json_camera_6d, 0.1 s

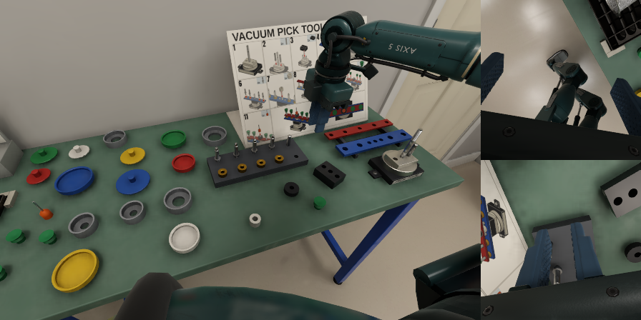R 188 -90 583, -1 71 71, 31 67 -67, 22. L -524 177 152, -1 70 71, 46 -63 63, 110. Base. Head -18 45. Camera 450, 0 -71 -71
{"right": {"position": [0.188, -0.090, 0.583], "rotation": [0.951, -0.214, 0.223, 0.309, 0.672, -0.673], "gripper": 0.022}, "left": {"position": [-0.524, 0.177, 0.152], "rotation": [-0.888, -0.333, 0.318, 0.460, -0.630, 0.626], "gripper": 0.110}, "base": [0.000, 0.000, 0.000], "head": [-0.315, 0.787]}

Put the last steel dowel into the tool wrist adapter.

{"right": {"position": [0.146, -0.084, 0.604], "rotation": [0.951, -0.214, 0.225, 0.310, 0.675, -0.669], "gripper": 0.022}, "left": {"position": [-0.524, 0.177, 0.153], "rotation": [-0.888, -0.333, 0.318, 0.460, -0.630, 0.626], "gripper": 0.110}, "base": [0.000, 0.000, 0.000], "head": [-0.313, 0.787]}
